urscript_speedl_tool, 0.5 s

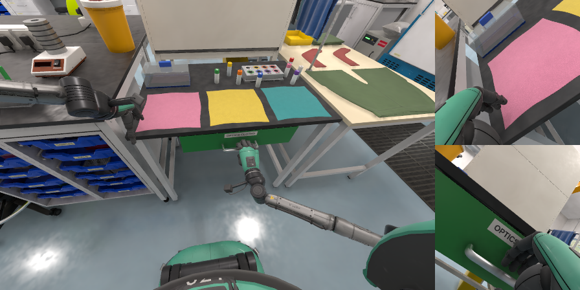R 110 529 386, -10 65 76, -8 -76 64, 32, tips 15 23 125, 21 70 125, 4 70 125, -12 71 122, -27 73 109. L -279 376 368, 0 100 0, 14 0 -99, 96, tips 15 12 123, 21 -106 124, 4 -106 125, -13 -107 122, -28 -104 102. Base. Head -8 42. Camera 1249, 2 78 62, 100 -2 0

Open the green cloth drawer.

speedl(in_tool([0.000, 0.001, 0.014, 0.00, 0.00, 0.00]), a=5) # right
rq_move(173) # right
set_thumb([0.000, 0.003, 0.000]) # right
set_index([0.000, 0.000, 0.000]) # right
set_middle([0.000, -0.002, 0.000]) # right
set_ring([0.000, -0.002, 0.000]) # right
set_little([0.000, -0.002, 0.000]) # right
speedl(in_tool([0.000, 0.000, 0.000, 0.00, 0.00, 0.00]), a=5) # left
rq_move(0) # left
set_thumb([0.000, 0.000, 0.000]) # left
set_index([0.000, 0.000, 0.000]) # left
set_middle([0.000, 0.000, 0.000]) # left
set_ring([0.000, 0.000, 0.000]) # left
set_little([0.000, 0.000, 0.000]) # left
set_base([0.000, 0.000, 0.000])
set_head([0.00, 0.00])
